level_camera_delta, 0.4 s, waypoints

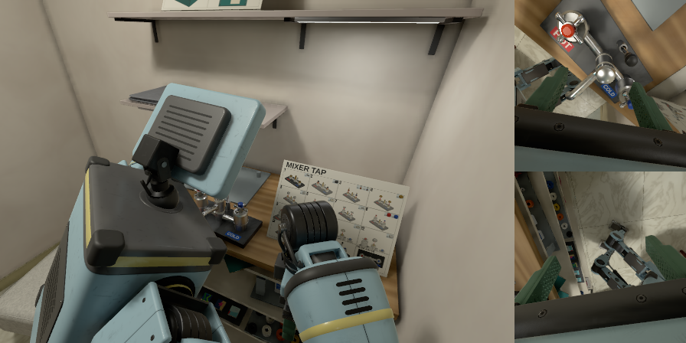R 82 469 283, 0 100 0, -33 0 -94, 110. L -159 464 774, 1 100 1, 99 -1 14, 80. Base. Camera 687, 1 51 86, 100 -1 0

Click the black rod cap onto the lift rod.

R500501500 L494495496500500501500 B500500500
